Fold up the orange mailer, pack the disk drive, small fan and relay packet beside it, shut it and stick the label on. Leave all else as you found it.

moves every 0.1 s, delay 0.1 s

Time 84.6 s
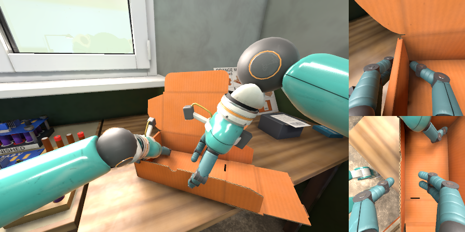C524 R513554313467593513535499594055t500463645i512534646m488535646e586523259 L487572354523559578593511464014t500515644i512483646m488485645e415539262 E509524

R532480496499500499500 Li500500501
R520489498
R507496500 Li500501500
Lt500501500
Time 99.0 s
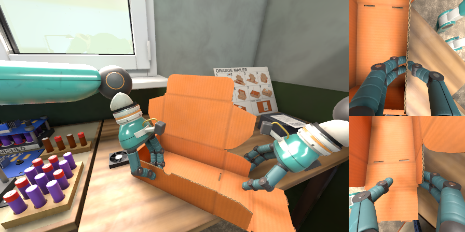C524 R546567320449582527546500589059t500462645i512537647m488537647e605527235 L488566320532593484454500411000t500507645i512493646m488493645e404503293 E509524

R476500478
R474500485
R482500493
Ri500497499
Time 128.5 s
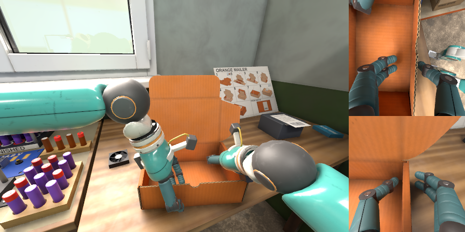C524 R537568339500560580599490507034t500474646i512525647m488525646e574546227 L503570309536593502506500400042t500530645i512471647m488471647e409513289 E509524

R501507498 L500512500
R501512498 L499512498
R501516498 Lm500497503
R502516497 L499510497m500496503
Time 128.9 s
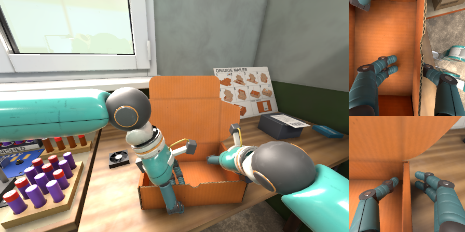C523 R537569339500559581599490508034t500474646i512525647m488525646e574546227 L503573310536593504506502400041t500530645i512471647m488474644e409514288 E509524

Lm500496504
Lm500495504
R503514499 Lm500495505
Lm500494505
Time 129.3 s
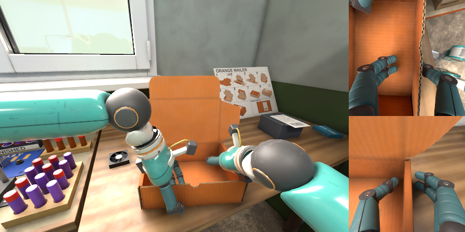C523 R537569339499562579599490509034t500474646i512525647m488525646e574546228 L503573310536593505506503400041t500530645i512471647m488473644e409515289 E509524

hold
R503512499t500503500i500497500m500497500 Lm500494505
R503507499506503501500t500505499i500497499m500498500 L500512498m500493505
R502501499505503503500t500503500i500497500e500503491 L500512497
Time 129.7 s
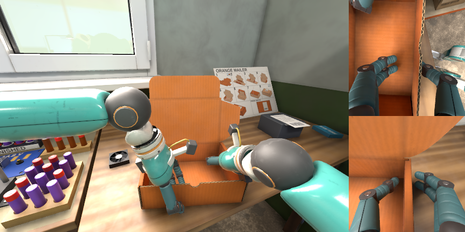C523 R537569339499562578599490509031t500475646i512524647m488524646e574546229 L503572310536593505506503400041t500530645i512471647m488473645e409514289 E509524

R501495500504502503500t500505498i500496499m500497499 Lm500491505
R501488500503501503500t500507498i500495499m500495499 Lm500490505
R502480497499495502500t500504499i500497499m500497499 L500513497
R502476494494489501500t500496501i500503501m500503501 Lm500490504
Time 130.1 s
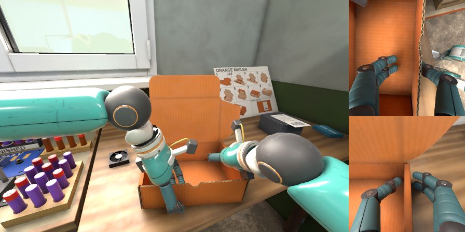C523 R536565338496562578599495509021t500482644i512519646m488520645e575545228 L503572310536593506507503400041t500530645i512471647m488473646e409514289 E509524

R503474493491486501500t500490502i500507501m500507501 Lm500489504
R503474492490484501500t500492501i500506501m500505501 Lm500488504
R506477494491483500500t500492501i500507501m500506501
R509481496492483499500t500496500i500504500e529477517 Lm500487504
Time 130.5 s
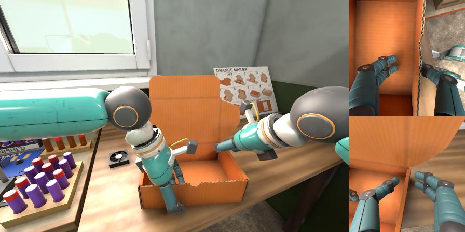C523 R537554334480571567595498531033t500474645i512524646m488525646e586540234 L503572310536593505507503400041t500530645i512471647m488474646e409514289 E509524

R512486499494483499500t500495500i500505500m500505500 Lm500487504
R515490502496482498500 Lm500486504
R516493503497482498500t500497500i500504500m500504500
R516493504497482498500t500497500i500504500m500504500 Lm500485504
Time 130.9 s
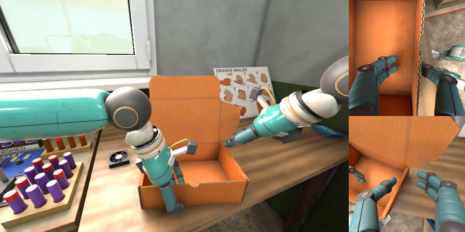C523 R542549333466577554584498555043t500469645i512529647m488529647e598531240 L503572310536593505507503400041t500530645i512471647m488473646e410514289 E509524

R517494504497482498500
R517493504497482498500t500497500i500503500m500503500
R517494504497482498500 Lm500485504
R516494504497482498500t500496500i500503500m500503500 Lm500484504
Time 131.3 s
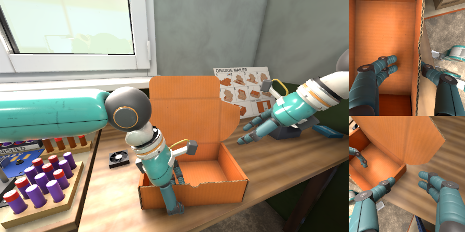C523 R549546334456580541566498575050t500466645i512533647m488533647e605522244 L503572310536593505507503400041t500530645i512471647m488472646e409514289 E509524

R516494504497481497500t500497500
R515494505497481497500t500497500i500503500m500503500
R514495507497482498500t500498500 Lm500483504
R512495509498482498500i500502500m500502500
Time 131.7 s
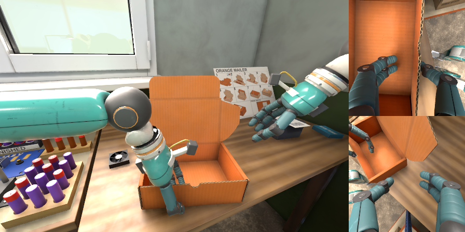C523 R556543335450583524542499591056t500463645i512536647m488536647e607514250 L503572310536593505507503400042t500530645i512471647m488472646e410514289 E509524

R509496513499482499500
R506497517499482501500 Lm500483504
R503497521500482502500
R499498524500482502500 Lm500482504
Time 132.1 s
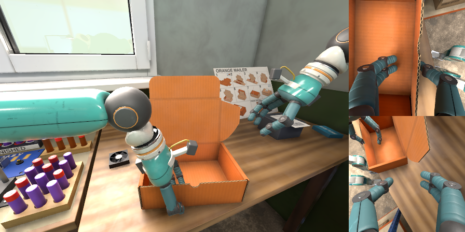C523 R559540340446584508516501599058t500462645i512537647m488537647e604507261 L503572309535593505507503400042t500530645i512471647m488472646e409514289 E509524

R494499522500484502500
R488499516500487502500
R481501507500493501500
R477501498 Lm500481504
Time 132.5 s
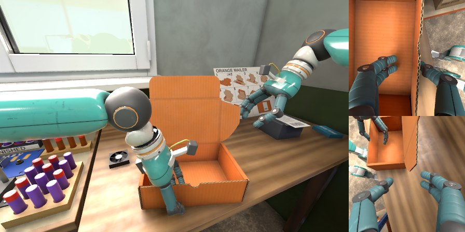C523 R555539347443582496494501600058t500462645i512537647m488537647e592497274 L503572309536593505507503400042t500530645i512471647m488472646e410514288 E509524

R486500487
R497498479
R503498472500500500500
R503499468 Lm500481504
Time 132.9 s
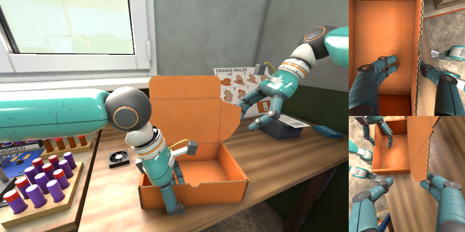C523 R550538340443582496494500600058t500462645i512538647m488537647e595502271 L503572309536593505507503400042t500530645i512471647m488472646e410514289 E509524

R498502466
R491505468 Lm500480504
R480504475i500496500
R472501484
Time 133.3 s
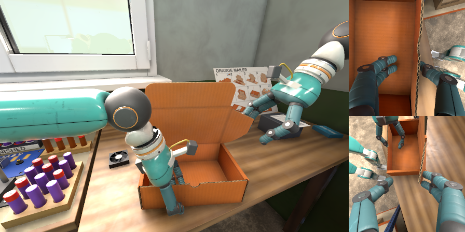C523 R548539326443582497494500600060t500462645i512540647m488538647e603509259 L503572309535593505507503400042t500530645i512471647m488472646e409514289 E509524

R468499495i500495500
R469498502m500498500
R480498504i500495499
R494500501i500498500m500496500
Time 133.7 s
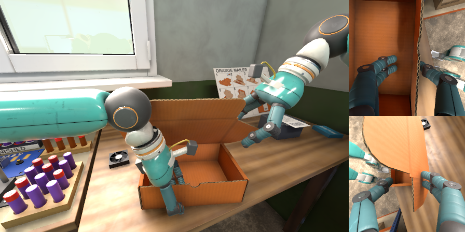C523 R536537324443582497494500600059t500462645i512536647m488540647e600512260 L503572309536593505507503400042t500530645i512471647m488471646e410514288 E509524

R510500491499499497500i500501500m500495500
R522499480500499493500m500494500e521495487
R529499475500500492500m500491499 Lm500480504
R528499475499500492500m500490499
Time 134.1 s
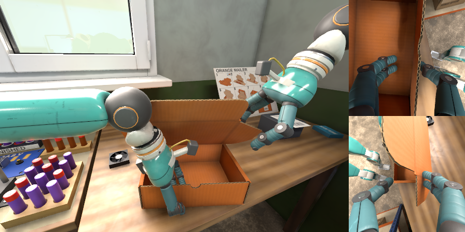C523 R541536318448585498493499600063t500462645i512541647m488543647e603511258 L504572309536593505506503400042t500530645i512471647m488471646e410514288 E509524

R518500484m500489499
R507502494i500492499 Lm500479504
Ri500491499m500490499
Ri500490499m500489499
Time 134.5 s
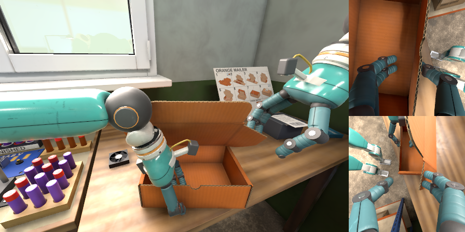C523 R547535313453588498494499600062t500462645i512543647m488540646e609510252 L504572309536593505506503400042t500530645i512471647m488472646e410515289 E509524

R502503501i500489499
R506501510498502501500i500489500
R511499519499504502500i500489500m500491500
R515498525499505503500
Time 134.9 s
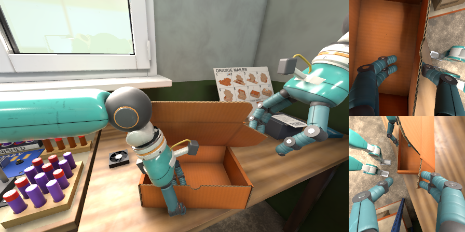C523 R548535315452588498496500600055t500462645i512535646m488533646e609509253 L504572309536593505506503400042t500530645i512471647m488472646e410515289 E509524

R517499527499505504500m500498500 Lm500478504
R519503527500503504500i500499500m500500501
R520507526500501504500i500501500m500505500
R519510525500500504500i500504500m500506500
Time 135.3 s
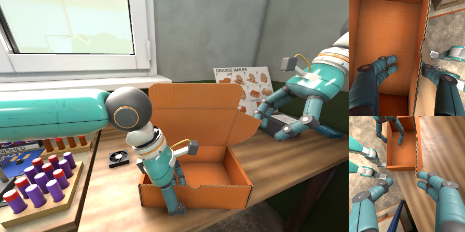C523 R556535326447585500501500600052t500462645i512531646m488530647e608507256 L504572309536593505506503400042t500530645i512471647m488472646e410515289 E509524

R518513524500500504500i500506500m500506500
R513517523
R507520520 Lm500477504
R503514512
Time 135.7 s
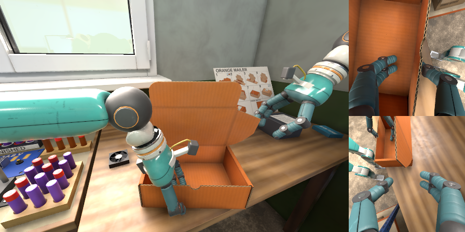C523 R562541335443582500501501600057t500462645i512536646m488536647e604505261 L504572309536593505506503400042t500530645i512471647m488472646e410515289 E509524

hold
hold
hold
R500501502500501500500
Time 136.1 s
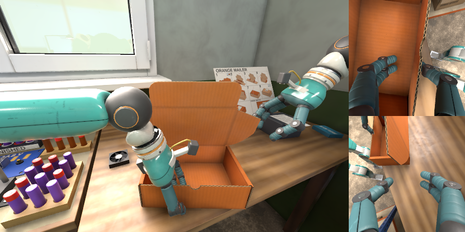C523 R563543337443582500501500600058t500462645i512537646m488537647e602505263 L504572309536593505506503400042t500530645i512471647m488472646e410515289 E509524

Lm500476503
L497513501494501502500t500501500i500499500m500475503
L497512502489503505500m500474503
L497510503486505507500t500502500i500498499m500473502
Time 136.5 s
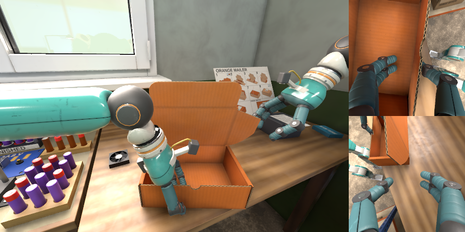C523 R563543337443582501501500600058t500462645i512537646m488537647e603505263 L504572309535594501505500400043t500531645i512471647m488471646e410514289 E509524

L497510503485507508500
R500502501 L497509503484506507500t500502500i500497500m500471502
L497509503484503507500
L498509503484502507500t500502500i500497500m500469501
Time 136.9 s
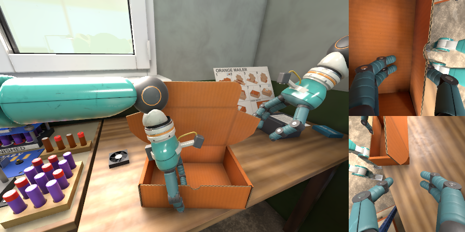C523 R563543337443582501501500600058t500462645i512537646m488537647e603505263 L504571309524595481497481402046t500532645i512469646m488471646e418511294 E509524

L498508503484502508500t500502500m500468501
L498508502487501506500i500499500
Lm500468500
Lm500467500
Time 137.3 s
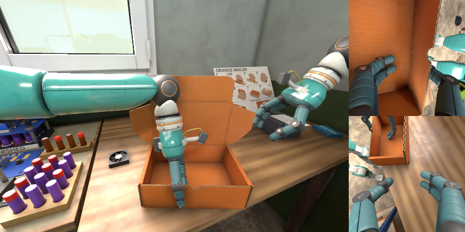C524 R563543337443582501501500600058t500462645i512537646m488537647e603505262 L504570310515592464498464407049t500534645i512467646m488469647e428509298 E509524

L496510499498500500500m500467500
Lm500467500
R493500500 L496511500
R480499498 L496512500m500467499
R474499495500501500500 L496513500
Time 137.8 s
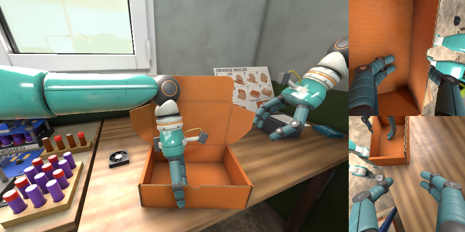C523 R562543337443582501502500600058t500462645i512537646m488537647e602505262 L504570310515592464497464407050t500534645i512467647m488468646e428509298 E509524

R479500490 Lm500466499
R488501483
R495502476 Lm500465500
R494501472
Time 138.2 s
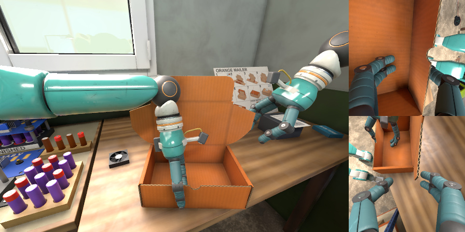C523 R553542332443582502503500600058t500462645i512537646m488537647e603509259 L504570310515592464497464407050t500534645i512467647m488469646e429509298 E509524

R488499472
R480498476
R474496482i500494500
R471494491
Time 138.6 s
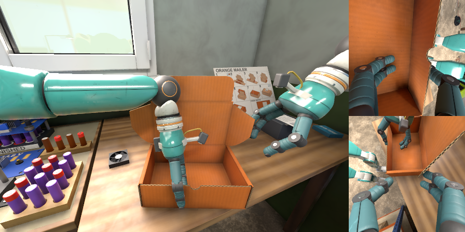C523 R548542320443582502503500600060t500462645i512542647m488537647e607514251 L504570310515592464497464407050t500534645i512467647m488469646e428509298 E509524

R470492501i500493500
R476493505i500494500
R489497504
R503500496500500498500i500499500
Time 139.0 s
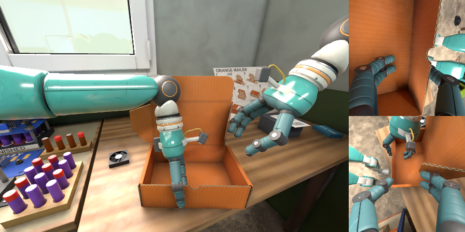C523 R536539318443582502503500600057t500462645i512535647m488537647e603515254 L504570310515592464497464407050t500534645i512467647m488469646e428509298 E509524

R516499484500500495500 Lm500464499
R523497475499499493500i500501500
R525496473499499492500i500502500
R520498479499500494500i500503500
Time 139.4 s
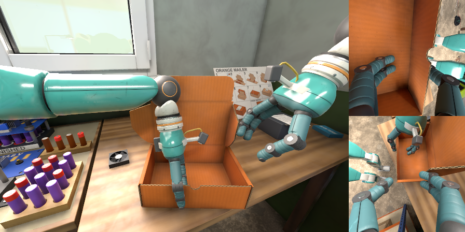C523 R542538312448585502503500600056t500462645i512534647m488537647e608514250 L504570310515592464497464407050t500534645i512467647m488468645e428509298 E509524

R509500491499500497500 Lm500465500
R502501499i500502500
hold
R500501502500500500500
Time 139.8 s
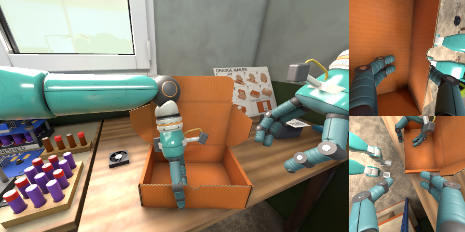C523 R547537306453588501503500600057t500462645i512536647m488537647e612512246 L504570310515592464497464407050t500534645i512467647m488468645e428509298 E509524

Rt500502500i500498500m500498500 L496511501496500501500t500503500i500498500m500463499
Rt500506499i500495499m500495499 L496510501493500501500m500462499
Rt500502500i500498500m500498500 L496509501491500500500t500505500i500495500m500459498
Rt500499500i500501500m500501500 L496508500491500500500m500459497
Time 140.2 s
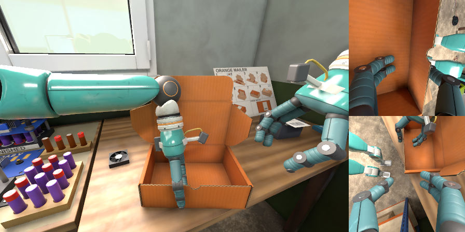C523 R547537306453588501503500600054t500464645i512535646m488535646e612512246 L504570310515591461497461408053t500536645i512466647m488467645e430509298 E509524

Rt500498501 L496507500491500501500t500505500i500494500m500457496
Ri500501500m500501500 L496507501491500501500i500496500m500457495
L496507502490500500500t500505500i500495500m500456494
L496506502489499500500
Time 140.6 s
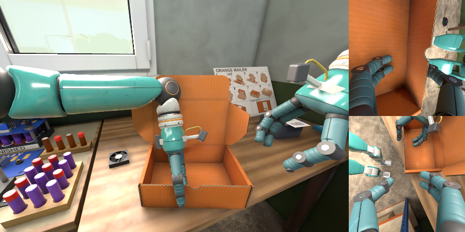C523 R547537306453588501503500600055t500463646i512535646m488535646e612512246 L504569310514586451497451413063t500541645i512460647m488463645e433508299 E509524

L496505503489499500500t500505500i500494500m500455493
L496505503489500501500i500495500
L496506502492500501500i500497500
Li500498500m500458492
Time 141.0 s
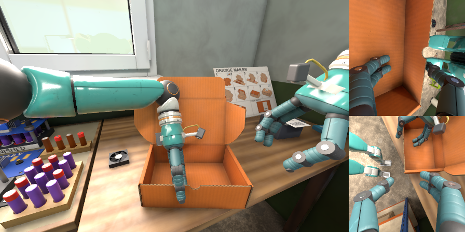C523 R547537306453588501503500600055t500464646i512535646m488535646e612512246 L504567310514578439497439421072t500546645i512456647m488458645e439508299 E509524

L496509500502499500500t500498500i500501500m500461493
L496510498510499500500t500498500e480501499
L496510497516499499500m500492501
L496509496518499499500t500493500i500506500m500504501
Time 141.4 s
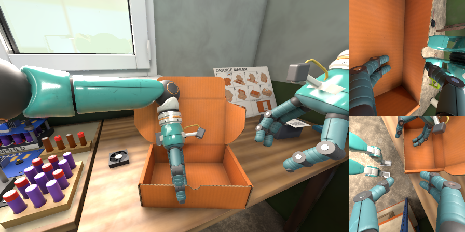C523 R547537306453588501503500600055t500464646i512535646m488535646e612512246 L504567309515581443497442418073t500546645i512455647m488457646e436508299 E509524

L496505496518499498500t500487499i500510499m500511500
L496497494517499497500t500479497i500517499m500517499
R492503500499500498500 L497487494516499495500t500484498i500513499
R480509499497500495500 L497480495516499494500t500505501i500498501m500497501
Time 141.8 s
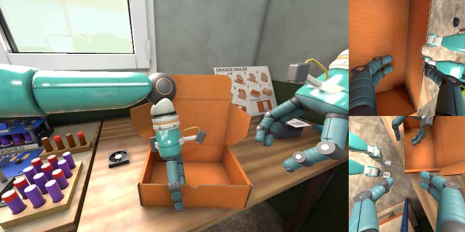C524 R547537306453588501503500600055t500464646i512535646m488535646e612512246 L503568308518593467497467406051t500533645i512464646m488466646e424508297 E509524

R468515499495499492500 L492474498515499492500
R461519500494499489500 L485467500514499489500
R460520501493499489500 L477466503512499489500i500497500
R464521501493500490500 L469471505509499490500t500502500m500498500
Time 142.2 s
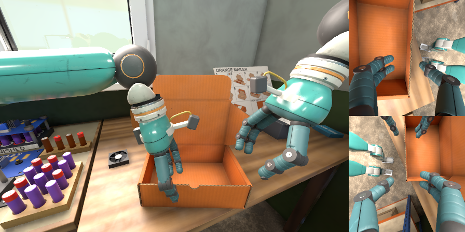C524 R535543306463593495502506600055t500464646i512535646m488535646e603513255 L500556308530595490497491400056t500537645i512464647m488464647e409504295 E509524

R471522502490499491500e471492527 L461479509505499491500
R478521504487498493500e473487526 L455486511501500492500
R483520506485499494500e470489524 L452490513499500493500
R485521505484499494500e468490522 L451492514499500493500
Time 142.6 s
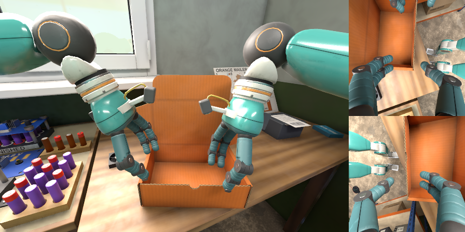C524 R522551307477595480502521598055t500464646i512535646m488535646e590511267 L484546312543590499497500400059t500538645i512463647m488463647e388496285 E509524

R488524503488499495500e473493516 L455493518500500493500
R494528502494499498500 L462493524500500494500
R498528501 L473497533499500495500
R500523500 L486501542500500496500
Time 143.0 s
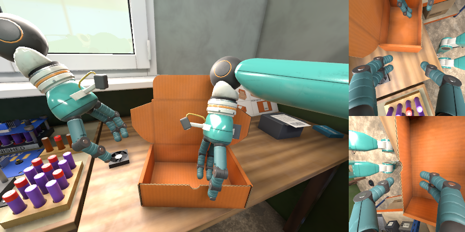C524 R517562308484591463502538593055t500464646i512535646m488535646e578508274 L465542320552585499498500400059t500538645i512463647m488463647e375488275 E509524

R500518500 L494503546500500497500
R501516499 L497503544500500498500
R501512499 L498503531500500498500
Rm500502501 L499502514
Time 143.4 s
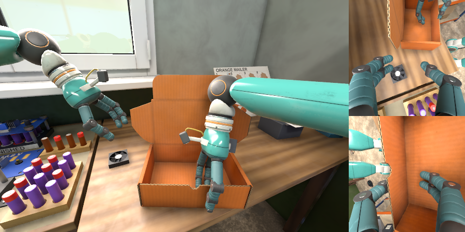C524 R517569308483591463502538593054t500464646i512535646m488533645e576511273 L461542339557582498497500400059t500538645i512463647m488463647e381492280 E509524

R501507497m500505502
Rm500506503
Ri500501501m500507504
Ri500502501m500508504
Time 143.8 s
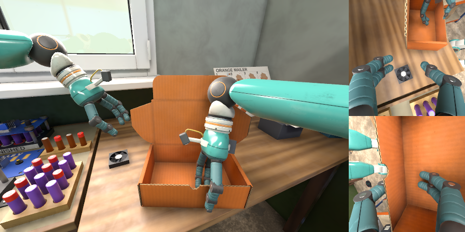C524 R517570309483592465502536593052t500464646i512534646m488531644e576511273 L460543342558582498497500400059t500538645i512463647m488463647e383493282 E509524

Rm500509504 L502500500
R501508496m500511503 L513499497
R501509496m500512503 L524498494e507499507
R501510496i500502500m500513503 L523498490
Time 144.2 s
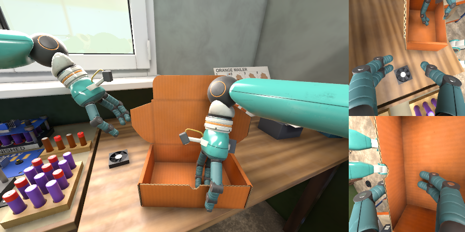C524 R517570309484592465502536593052t500464646i512535647m488531645e577511273 L463543342558582498497500400059t500538645i512463647m488463647e384494283 E509524

Ri500503500m500514503 L515498486
Rm500515503 L506500477
R501509496m500517504 L502500471
Rm500518504 L507498470
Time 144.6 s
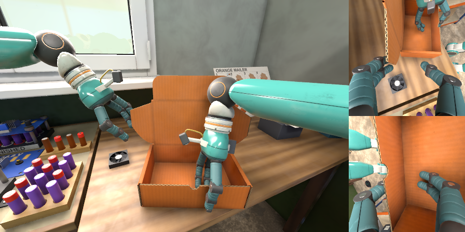C524 R517570309484592465502536593052t500464646i512534646m488530645e576511273 L469543335557582499497500400059t500538645i512462647m488463647e383493282 E509524

Rm500519504 L514496472500501500500
Ri500504501m500520504 L523494476i500504500
Rm500521504 L528493483i500505500
Rm500522504 L530492492i500506499
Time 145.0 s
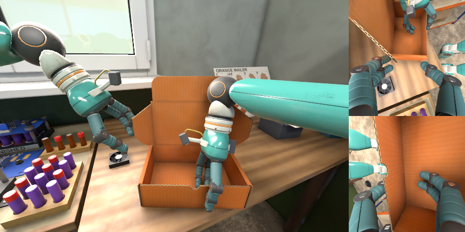C524 R517570309484592465502536593052t500464646i512535646m488530645e576511273 L475541323557582499497500400061t500538645i512459647m488463647e380493280 E509524

Rm500523503 L529492500i500506499
Ri500503500m500524503 L519495503i500505499
Rm500525502 L506498501t500501500i500502500m500499500
Rm500526502 L490499490500500503500i500500501
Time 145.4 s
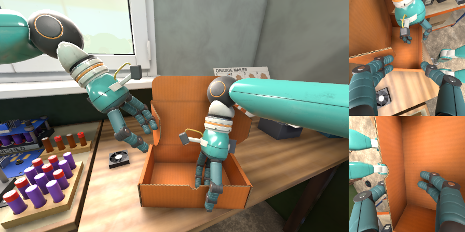C524 R517570309484592465502536593053t500464646i512536647m488531646e576511273 L485538321557582498497500400058t500538645i512465646m488463647e387495285 E509524

Rm500527502 L478498479500500507500t500502500i500497501m500498500
Rm500528502 L471499477500499509500i500496501
Rm500529502 L468501482499498511500t500503500i500494500m500497500
Ri500501500m500530501 L465504494498494512500
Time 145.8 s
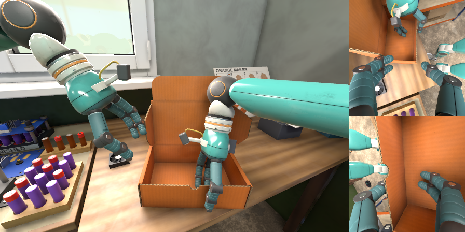C523 R517570309484592465502536593053t500464646i512537647m488531646e576511273 L477538313550587499498500400060t500540645i512463647m488461647e381490281 E509524

L464507507498490513500t500503500i500495500m500496500
Rm500531501 L466509518498489514500t500503500
Rm500532501 L471510525497488514500t500504500i500496500m500496500
Ri500499500 L479510531497488514500m500497500
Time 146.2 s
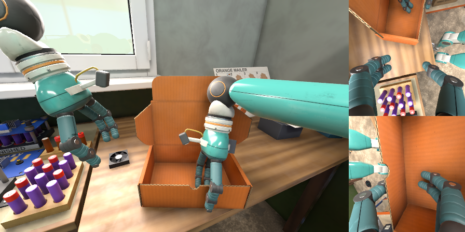C523 R517570309484592465502536593054t500464646i512537647m488532646e576511273 L462541315533595502511499401068t500543645i512458647m488458647e377484279 E509524

Rm500533500 L485510537498488514500t500504500i500496500m500496500
L491511541498488514500e527503526
Ri500499500m500534500 L494512542498489514500t500503500i500497500m500497500
Ri500499500 L497516538499491512500
